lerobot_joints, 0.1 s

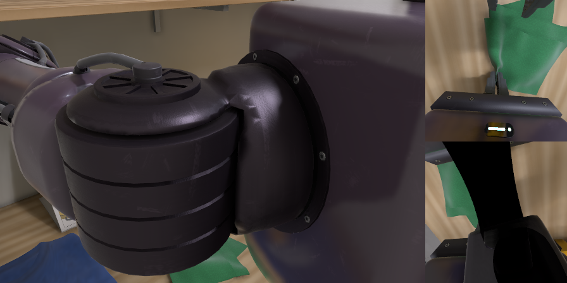R joints 93 6 -124 78 -55 10 69, 493 -10 830, -1 4 -100, 100 10 -1, 34. L joints 91 23 -127 89 -50 2 78, 478 108 801, 2 -7 -100, -98 -20 0, 4. Torso joints 761. Base. Camera -104 269 1365, 82 -37 -44, -41 -91 0
{"right_j1.pos": 92.7, "right_j2.pos": 5.7, "right_j3.pos": -124.0, "right_j4.pos": 78.0, "right_j5.pos": -55.0, "right_j6.pos": 10.2, "right_j7.pos": 69.0, "right_grip.pos": 31, "left_j1.pos": 91.0, "left_j2.pos": 22.8, "left_j3.pos": -126.7, "left_j4.pos": 89.3, "left_j5.pos": -49.7, "left_j6.pos": 1.7, "left_j7.pos": 78.2, "left_grip.pos": 4, "t1.pos": 760.5, "forward.pos": 0.0, "left.pos": 0.0, "turn_left.pos": 0.0}

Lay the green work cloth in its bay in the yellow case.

{"right_j1.pos": 90.0, "right_j2.pos": 2.8, "right_j3.pos": -125.8, "right_j4.pos": 73.2, "right_j5.pos": -53.6, "right_j6.pos": 10.1, "right_j7.pos": 65.6, "right_grip.pos": 31, "left_j1.pos": 91.0, "left_j2.pos": 22.7, "left_j3.pos": -126.7, "left_j4.pos": 89.3, "left_j5.pos": -49.7, "left_j6.pos": 1.7, "left_j7.pos": 78.2, "left_grip.pos": 6, "t1.pos": 760.5, "forward.pos": 0.1, "left.pos": 0.0, "turn_left.pos": 0.0}
